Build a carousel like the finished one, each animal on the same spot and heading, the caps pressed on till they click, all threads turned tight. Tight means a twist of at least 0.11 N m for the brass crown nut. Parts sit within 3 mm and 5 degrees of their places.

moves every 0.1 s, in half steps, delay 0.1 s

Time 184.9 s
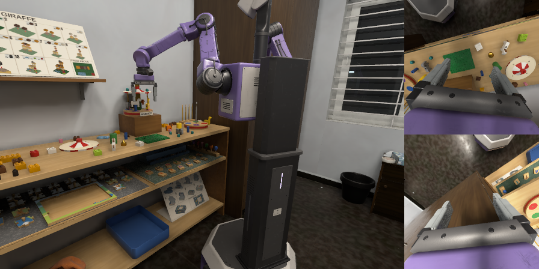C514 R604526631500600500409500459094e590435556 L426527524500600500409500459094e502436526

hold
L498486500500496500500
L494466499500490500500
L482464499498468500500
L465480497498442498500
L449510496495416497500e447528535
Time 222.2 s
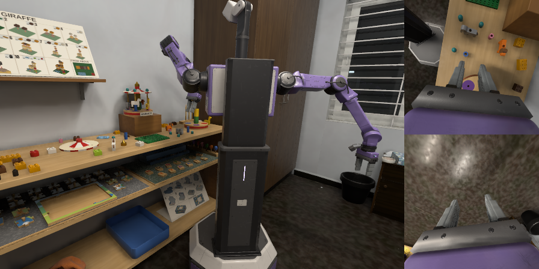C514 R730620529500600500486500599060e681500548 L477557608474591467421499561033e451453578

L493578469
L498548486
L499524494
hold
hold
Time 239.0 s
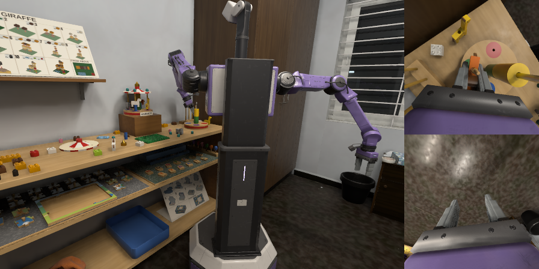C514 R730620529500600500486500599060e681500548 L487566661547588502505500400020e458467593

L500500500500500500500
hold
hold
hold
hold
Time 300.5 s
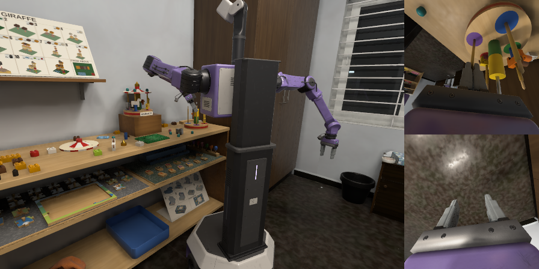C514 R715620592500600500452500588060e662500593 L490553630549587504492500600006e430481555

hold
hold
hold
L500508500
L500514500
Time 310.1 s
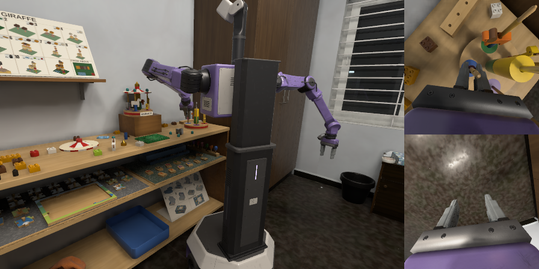C514 R715620592500600500452500588060e662500593 L473571645509589546598500481017e429487556

L500524500
L500512500500500500513
hold
hold
hold
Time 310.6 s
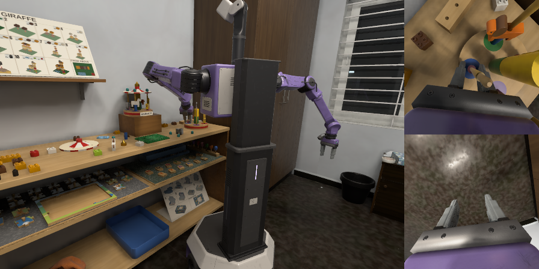C514 R715621592500600500452500588060e662500593 L473576645509588546598500481030e430488557

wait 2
L500478500
L500454500e494482487
L500416500e490466477
L500388500e492456473
L500360500e493442467
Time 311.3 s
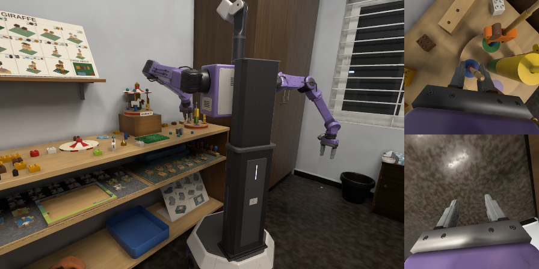C514 R715621592500600500452500588060e662500593 L473567646509588546598500481030e428484554

L500350498500496500500e499436468
L494360489498476500500
L488384476496450501500
L482432462494420499500
L476474453494400499500e550420498
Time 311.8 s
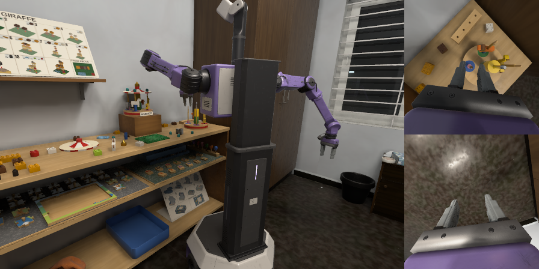C514 R715620592500600500452500588060e662500593 L473542644504589546600500491030e429472549

L474506447494386499500e562426510
L473520444496382499503e570434519
L472522440496380499500e577440524
L476524437496380499500e579448526
L476522435496380499500e579458526
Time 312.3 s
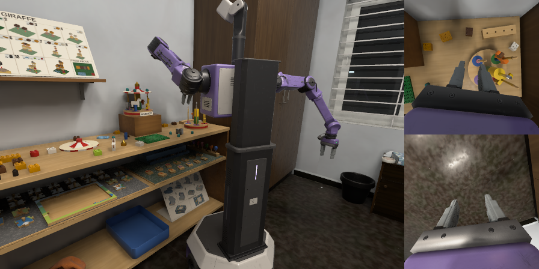C514 R715620592500600500452500588060e662500593 L468541632472591531574499568033e444455551

L480522436495380497500e573468525
L482522436497380496500e566476522
L484522436499380496500e556482520
L486522435499380496500e547488517
L488520437499382496500e536490513
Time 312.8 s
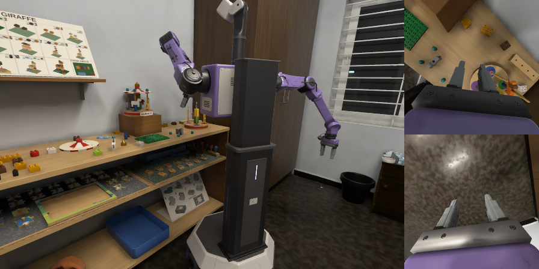C514 R715621592500600500452500588060e662501593 L464545621461592503507500600033e455451554

L490522437501382496500e526494508
L492522438501382496500e514494502
L495522440503382495500e508494497
L495520442503382495500e499494492
L495520444504384497500e494492485
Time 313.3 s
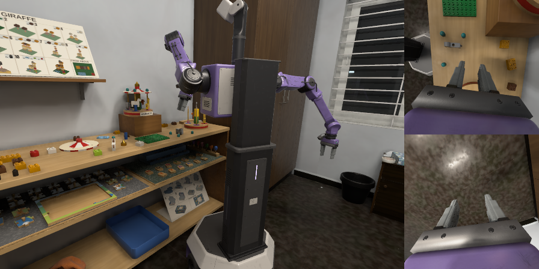C514 R715621592500600500452500588060e662501593 L462550607476593473425500566033e460448555

L495520444504384497500e489490481
L496520446504384499500e486486476
L496520448504382499500
L496522450504382501500
L495524452504384501500
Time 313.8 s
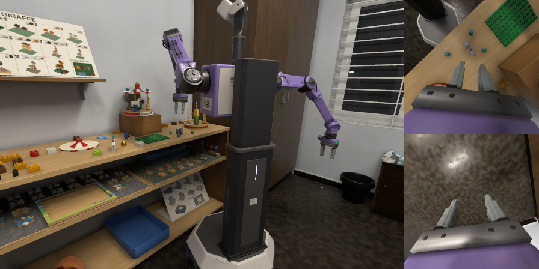C514 R715620592500600500452500588060e662500593 L462554595504595468401500489033e458445550

L493540459504394501500
L494558464504408501500
L494568477502438502500
L496566486502466502500
L497546494
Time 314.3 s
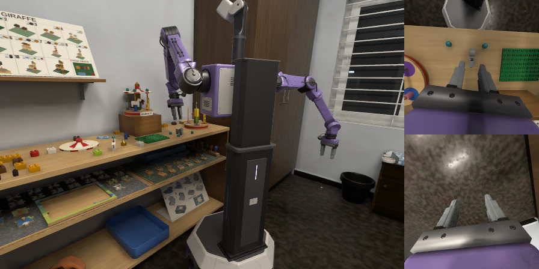C514 R715620592500600500452500588060e662500593 L461564588521595479428500430033e455446549

L500524498
L500506500500500500500
hold
L500500500
hold
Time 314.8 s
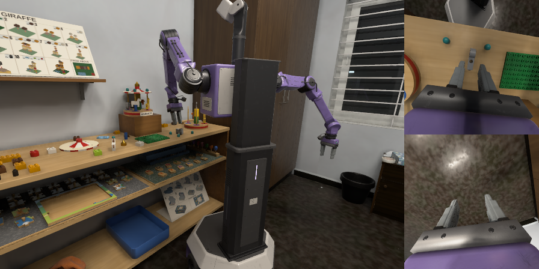C514 R715620592500600500452500588060e662500593 L461568588521596480430500428033e454447551

L502508500
L502522500
L502538500
L502552500
L500554500
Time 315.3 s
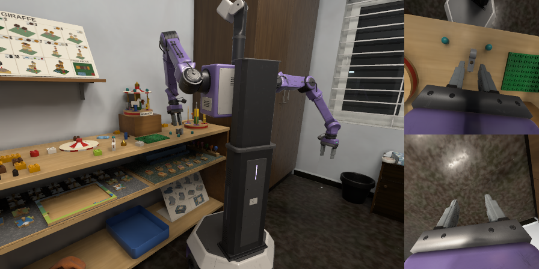C514 R715621592500600500452500588060e662500593 L461573588521596479430500428033e454450554

L500550500
L500536498
hold
L500508500
hold
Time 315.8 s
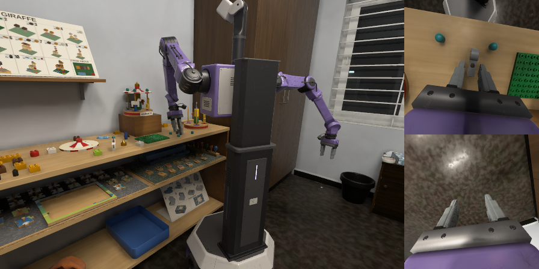C514 R715620592500600500452500588060e662500593 L461580588521596479430500428033e453455558

hold
L500500500
L500500500500500500467
hold
hold
hold
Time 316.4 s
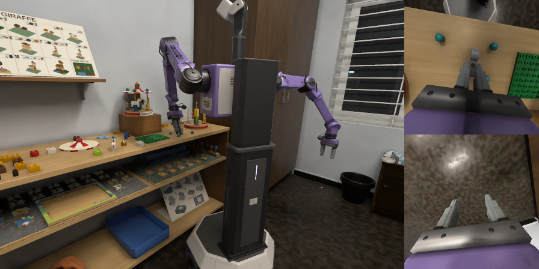C514 R715620592500600500452500588060e662500593 L461581588521596479430500428015e453455558

L500496500
L500476502
L501452508500502500500
L507424531500512500500
L513408559500522500500e521470480
L521402592500534500500
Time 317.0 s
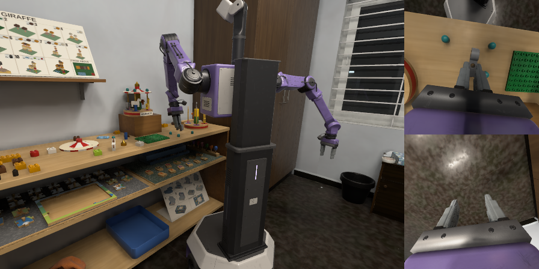C514 R715620592500600500452500588060e662500593 L462570592520596479427500432015e455450554

L524404616498540500500
L528406629498546500500
L529408633500548500500
L531408633500548500500
L529408633500548500500
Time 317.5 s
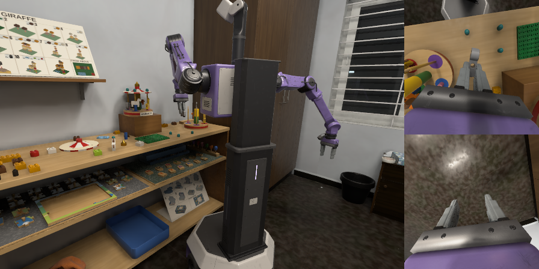C514 R715620592500600500452500588060e662500593 L466553614513596473411499455015e461451559

L529408635500548500500
L529414635500548498500
L527444623502544498500
L524482603502538500500
L514522567502526500500
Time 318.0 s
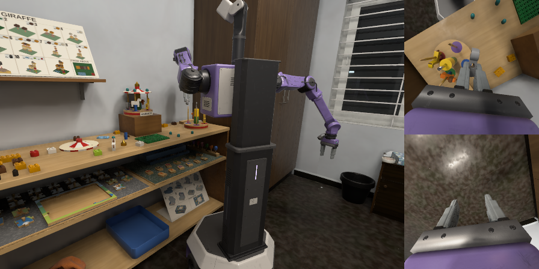C514 R715621592500600500452500588060e662500593 L472536643504595470401500488015e471471576

L508544535
L502540512
hold
hold
hold
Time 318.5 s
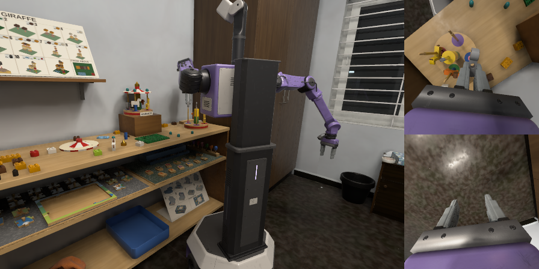C514 R715620592500600500452500588060e662500593 L473542647502596471400500494015e474480580

L500502500
hold
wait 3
L500502500
L500506498
L500510498
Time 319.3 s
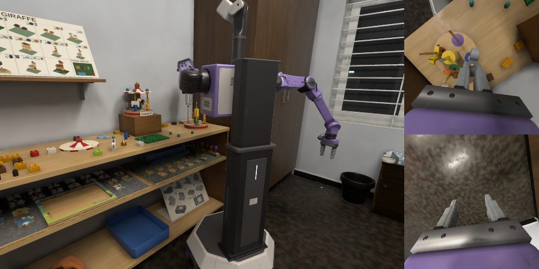C514 R715621592500600500452500588060e662500593 L473542647502596471400500494015e474480580

L500510498
L500512498
L500512500
L498512500
L498512500
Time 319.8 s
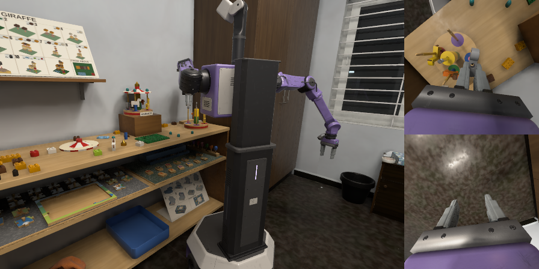C514 R715621592500600500452500588060e662500593 L473545647502596471400500494015e474481580

L500510500
hold
L500502500
hold
hold
L500522498
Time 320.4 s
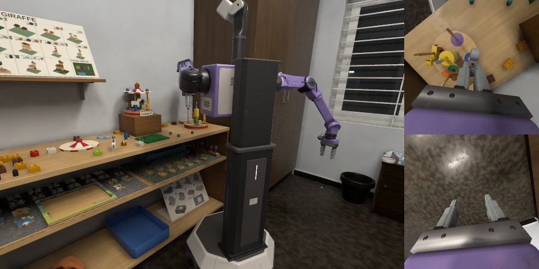C514 R715621592500600500452500588060e662500593 L473546647502596471400500494015e474481580

L500546498
L500578498
L500598500
L498604500
L498596500
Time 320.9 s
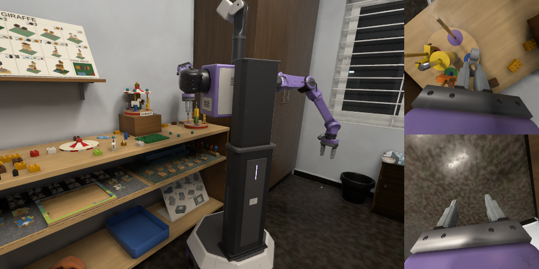C514 R715621592500600500452500588060e662500593 L473561647502595470400500494015e474488582

L498574500
L500552500
L500530500
L500514500500500500513
L500504500
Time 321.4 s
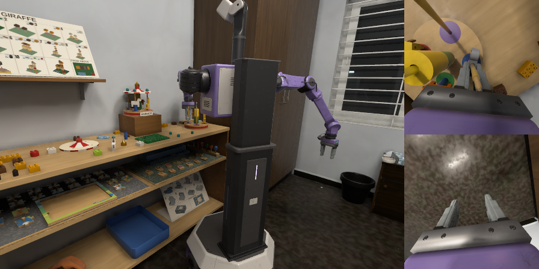C514 R715620592500600500452500588060e662500593 L473571647502596471400500494017e474495582

hold
hold
hold
hold
L500478500
L500450500
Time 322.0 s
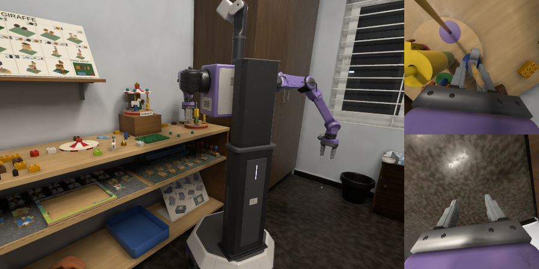C514 R715621592500600500452500588060e662501593 L473571647502596470400500494028e474495582

L500412500
L500380500
L498354498
L493342491
L470356464498492500500
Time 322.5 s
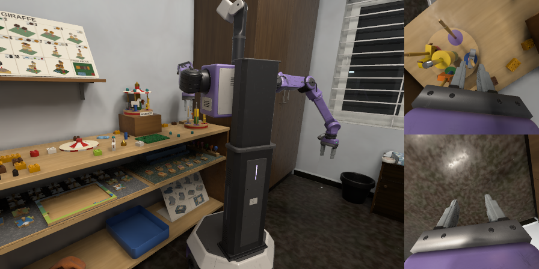C514 R715621592500600500452500588060e662500593 L473548647502596471400500494028e474481580

L442378430496484501500e446378440
L416402402494474499500e429374420
L403418386491470497506
L396428379491470497500
L398432376491468497500
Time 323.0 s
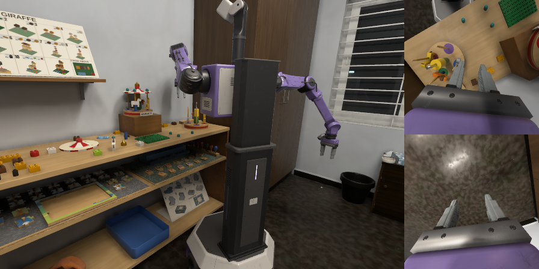C514 R715620592500600500452500588060e662501593 L458527629507595469402500478034e462457565

L398434376491468497500
L398434376491468497500
L394434377491468497500
L394436377491470497500
L394440377491468497500e454472402
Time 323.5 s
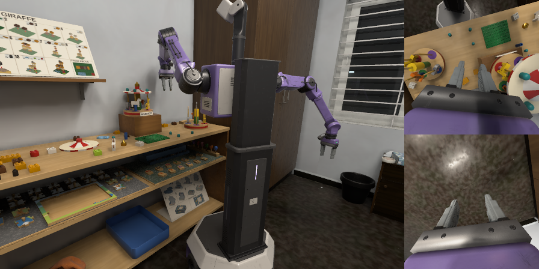C514 R715620592500600500452500588060e662501593 L437513605516593467409500458034e451445544

L391446375491468497500
L391454373493468497500
L389458372493468495500
L389460372493468495500
L389460374491466495500
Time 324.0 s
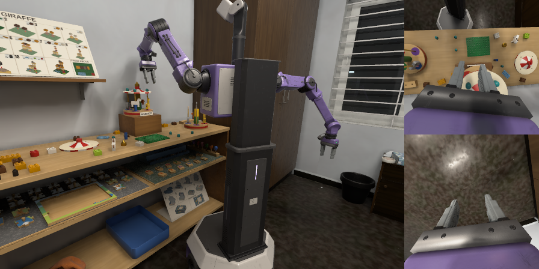C514 R715620592500600500452500588060e662501593 L415503579526591468421501438034e444442525

L389466374491466495500e473510444
L394480377493468495500e468518450
L409532395493474497500e456530450
L428588418495480497500
L448636441496486499500
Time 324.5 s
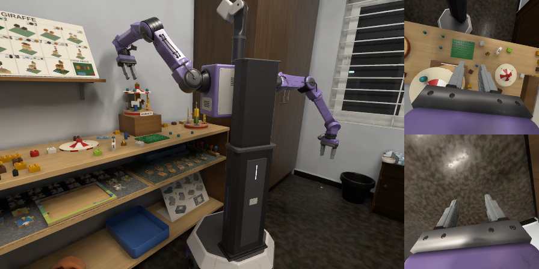C514 R715620592500600500452500588060e662501593 L396503557535589471436501424034e437446514

L461660458496488499500
L470668466498492500500e441564473
L475670471498492500500e442570479
L482670478e445574486
L488670486e449576500
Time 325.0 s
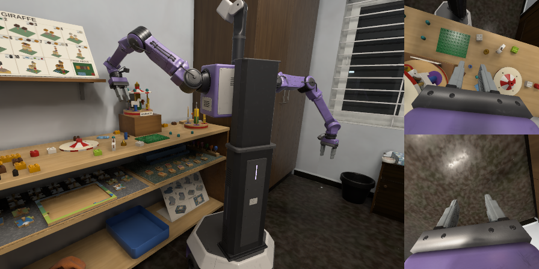C514 R715620592500600500452500588060e662500593 L390536549538588472441500419034e425459510

L493664493e457576509
L496654499e464572514
L498626500
L500594500
L500556500
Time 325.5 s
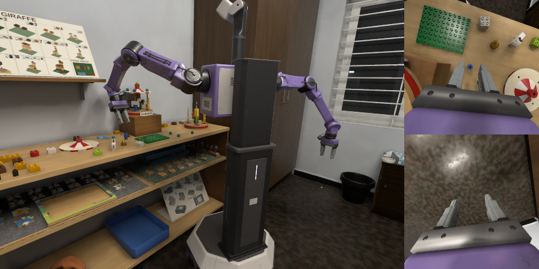C514 R715620592500600500452500588060e662500593 L389565548538588472441500419034e417472513

L500528500
hold
hold
hold
L500522500
L502544500
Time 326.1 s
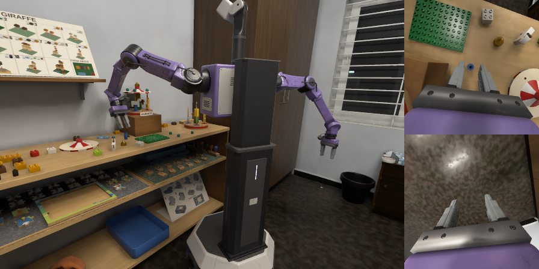C514 R715620592500600500452500588060e662500593 L389569548538588472441500419034e417474514

L502562500
L500562500
L498544500
hold
L500508500
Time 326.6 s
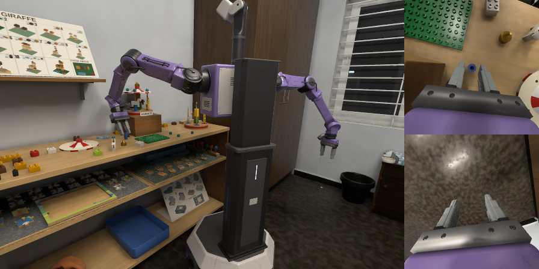C514 R715620592500600500452500588060e662500593 L389579549538588472441500419034e415480517

hold
hold
hold
L500500500502498500466
hold
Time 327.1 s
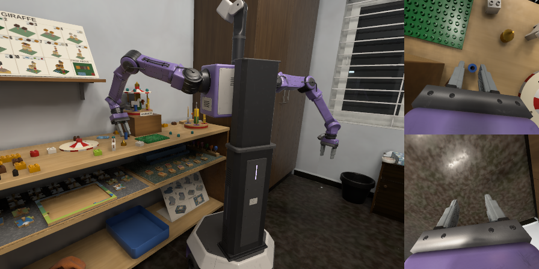C514 R715620592500600500452500588060e662500593 L389580548538588472441500419028e415480517

hold
L500500500500500500500
L500488500e501496492
L500470500e502488486
L500440500e507472479
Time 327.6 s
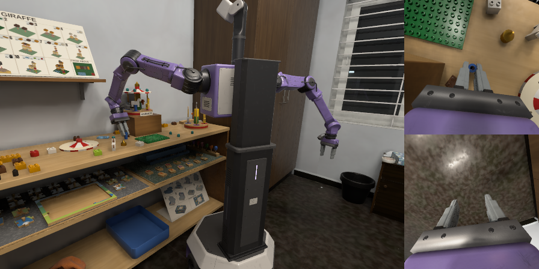C514 R715620592500600500452500588060e662500593 L389578549538588473442500419016e415479516

L500410500e514456473
L500380500
L500354500
L504338499498502500500e539420478
L509328503498506500500e544420483
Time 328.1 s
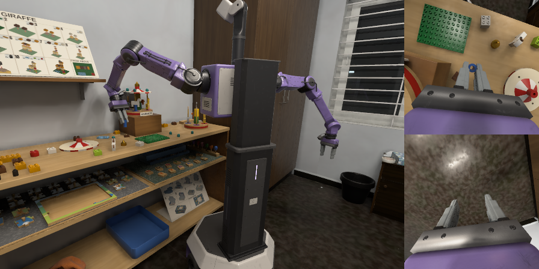C514 R715620592500600500452500588060e662501593 L389555549537589473442500419016e420467510

L515328506498510498500e547422491
L520328511498516498500e553424502
L525330516498520498500e556428511
L529330520498522498500e560430519
L536334525500526498500e563434527
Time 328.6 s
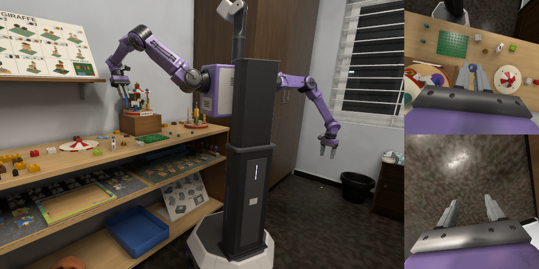C514 R715620592500600500452500588060e662501593 L393520551534589469434500425016e431452509

L543340532500532498500e566438532
L564378545500548500500e560450531
L589438565498568500500e544466523
L610494582498586500500e525482520
L619528591498594498500e510494525
